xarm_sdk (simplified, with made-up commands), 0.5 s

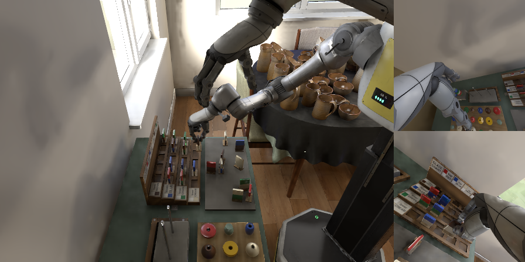R 571 -436 153, 3 -1 -100, 91 -42 3, 0, tips 17 40 134, 17 59 136, 7 49 68, -11 46 60. L 648 -89 598, 0 0 -100, -100 0 0, 104, tips 9 10 133, 25 -112 135, 6 -113 135, -11 -113 131. Base. Camera 898 335 888, -30 -71 -64, -91 41 -3
right.set_servo_cartesian([571.4, -436.1, 153.4, 178.1, 0.0, 65.1])
right.set_gripper_position(0)
right.move_thumb(16.8, 40.0, 133.9)
right.move_index(17.4, 59.2, 135.6)
right.move_middle(7.2, 48.5, 67.8)
right.move_ring(-10.7, 46.2, 60.1)
left.set_servo_cartesian([648.0, -88.6, 598.2, 179.9, 0.1, -90.0])
left.set_gripper_position(850)
left.move_thumb(8.8, 9.9, 133.1)
left.move_index(24.9, -112.5, 134.8)
left.move_middle(6.5, -112.6, 135.3)
left.move_ring(-11.4, -113.3, 131.3)
base.move(0.0, 0.0, 0.0)

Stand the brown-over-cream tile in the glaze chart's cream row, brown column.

right.set_servo_cartesian([566.2, -488.7, 91.5, 177.9, 0.4, 64.1])
right.move_thumb(17.8, 53.6, 128.8)
right.move_index(19.5, 45.2, 130.3)
right.move_middle(7.2, 48.5, 67.6)
right.move_ring(-10.6, 45.4, 60.8)
left.set_servo_cartesian([647.9, -88.7, 598.5, 179.8, 0.1, -90.0])
base.move(0.1, -0.1, 0.0)
